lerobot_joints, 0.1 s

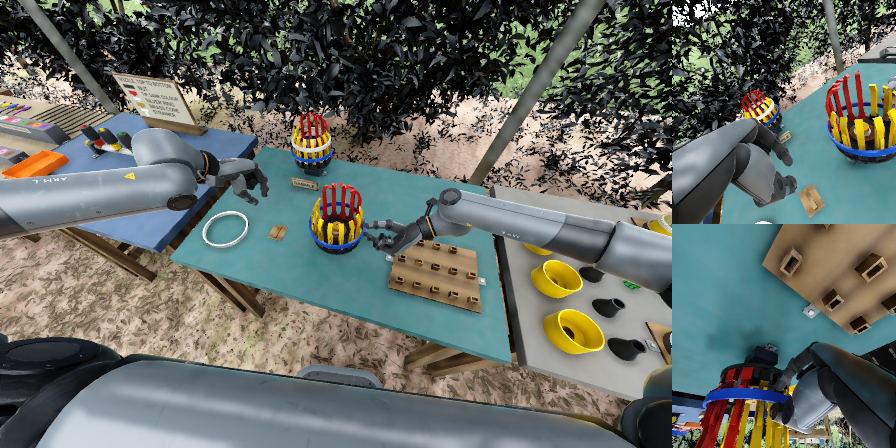R joints 56 65 -76 103 143 -44 118, 499 -44 106, 12 99 6, -37 10 -92, 9, tips 17 27 124, 25 60 124, 6 44 64, -14 43 57. L joints 25 104 -38 135 71 -32 44, 507 253 211, 1 -18 -98, -95 30 -6, 4, tips 17 -31 123, 25 -61 124, 6 -43 74, -13 -40 67. Torso joints 684. Base. Camera 124 8 623, 61 7 -79, 11 -99 0
{"right_j1.pos": 55.6, "right_j2.pos": 65.2, "right_j3.pos": -75.8, "right_j4.pos": 102.8, "right_j5.pos": 142.9, "right_j6.pos": -43.6, "right_j7.pos": 117.9, "right_grip.pos": 9, "right_thumb_x.pos": 16.8, "right_thumb_y.pos": 26.9, "right_thumb_z.pos": 123.5, "right_index_x.pos": 24.7, "right_index_y.pos": 59.7, "right_index_z.pos": 124.3, "right_middle_x.pos": 5.6, "right_middle_y.pos": 44.5, "right_middle_z.pos": 64.0, "right_ring_x.pos": -13.6, "right_ring_y.pos": 42.9, "right_ring_z.pos": 56.9, "left_j1.pos": 25.2, "left_j2.pos": 103.6, "left_j3.pos": -38.0, "left_j4.pos": 134.9, "left_j5.pos": 70.9, "left_j6.pos": -31.9, "left_j7.pos": 43.6, "left_grip.pos": 5, "left_thumb_x.pos": 16.9, "left_thumb_y.pos": -31.2, "left_thumb_z.pos": 122.9, "left_index_x.pos": 24.7, "left_index_y.pos": -60.7, "left_index_z.pos": 124.4, "left_middle_x.pos": 5.6, "left_middle_y.pos": -43.5, "left_middle_z.pos": 74.4, "left_ring_x.pos": -13.1, "left_ring_y.pos": -40.2, "left_ring_z.pos": 66.5, "t1.pos": 684.0, "forward.pos": 0.0, "left.pos": 0.0, "turn_left.pos": 0.0}

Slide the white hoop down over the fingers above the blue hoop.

{"right_j1.pos": 55.0, "right_j2.pos": 68.6, "right_j3.pos": -73.5, "right_j4.pos": 101.9, "right_j5.pos": 144.8, "right_j6.pos": -49.9, "right_j7.pos": 115.7, "right_grip.pos": 8, "right_thumb_x.pos": 16.8, "right_thumb_y.pos": 29.1, "right_thumb_z.pos": 123.5, "right_index_x.pos": 24.5, "right_index_y.pos": 62.2, "right_index_z.pos": 124.3, "right_middle_x.pos": 5.6, "right_middle_y.pos": 42.5, "right_middle_z.pos": 71.0, "right_ring_x.pos": -13.6, "right_ring_y.pos": 39.9, "right_ring_z.pos": 63.9, "left_j1.pos": 15.4, "left_j2.pos": 110.0, "left_j3.pos": -39.8, "left_j4.pos": 137.1, "left_j5.pos": 42.1, "left_j6.pos": -31.4, "left_j7.pos": 79.6, "left_grip.pos": 8, "left_thumb_x.pos": 16.2, "left_thumb_y.pos": -29.7, "left_thumb_z.pos": 123.2, "left_index_x.pos": 24.6, "left_index_y.pos": -63.2, "left_index_z.pos": 124.6, "left_middle_x.pos": 5.6, "left_middle_y.pos": -43.5, "left_middle_z.pos": 74.7, "left_ring_x.pos": -13.1, "left_ring_y.pos": -40.3, "left_ring_z.pos": 67.2, "t1.pos": 684.1, "forward.pos": 0.0, "left.pos": 0.0, "turn_left.pos": 0.0}
